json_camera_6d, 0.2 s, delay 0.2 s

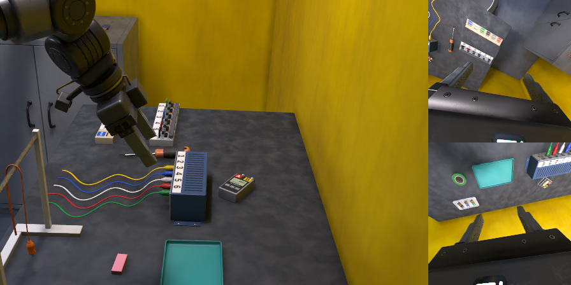R -114 4 882, 44 72 53, -12 -54 83, 74. L -303 -564 1561, -4 89 46, -25 -46 85, 110. Camera 1533, 4 -89 -46
{"right": {"position": [-0.114, 0.004, 0.882], "rotation": [-0.891, 0.427, 0.153, -0.116, -0.541, 0.833], "gripper": 0.074}, "left": {"position": [-0.303, -0.564, 1.561], "rotation": [-0.966, 0.082, -0.244, -0.254, -0.455, 0.853], "gripper": 0.110}}

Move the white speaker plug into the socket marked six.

{"right": {"position": [-0.123, 0.056, 0.934], "rotation": [-0.832, 0.486, 0.267, -0.069, -0.568, 0.820], "gripper": 0.053}, "left": {"position": [-0.303, -0.564, 1.562], "rotation": [-0.966, 0.082, -0.244, -0.254, -0.455, 0.853], "gripper": 0.110}}
